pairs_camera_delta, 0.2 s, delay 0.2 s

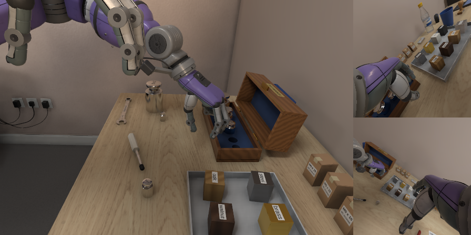R -103 -63 226, -3 86 50, 100 2 2, 96, tips 15 -12 123, 21 106 124, 4 106 125, -13 107 122. L 65 29 538, 2 87 49, -90 -19 38, 35, tips 15 -22 124, 23 -72 126, 6 -72 125, -10 -40 66. Camera 380, 3 -86 -50

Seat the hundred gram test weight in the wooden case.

R: position x=+0 y=+0 z=+0 rotation rx=+0.0 ry=+0.1 rz=+0.0 | L: position x=-69 y=+40 z=-56 rotation rx=+0.0 ry=-4.3 rz=-2.0 grip=+1 thumb thumb_x=+0 thumb_y=+0 thumb_z=+0 index index_x=+1 index_y=+0 index_z=+0 middle middle_x=+0 middle_y=+0 middle_z=+0 ring ring_x=+0 ring_y=+0 ring_z=+0
